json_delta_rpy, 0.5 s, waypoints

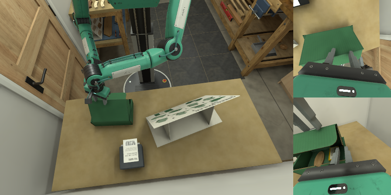R 508 -278 116, 94 -1 -35, -2 -100 -3, 16. L 564 -201 190, 9 -18 -98, -34 -93 14, 45. Base. Camera 907 90 876, -46 -6 -89, -1 100 -6

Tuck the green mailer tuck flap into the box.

{"right": {"position": {"x": -53.4, "y": 28.4, "z": 17.7}, "rotation": {"roll": -2.1, "pitch": 5.9, "yaw": 1.9}}, "left": {"position": {"x": -6.9, "y": 0.8, "z": -9.8}, "rotation": {"roll": 0.3, "pitch": -0.1, "yaw": 0.3}, "grip": 0.40}}
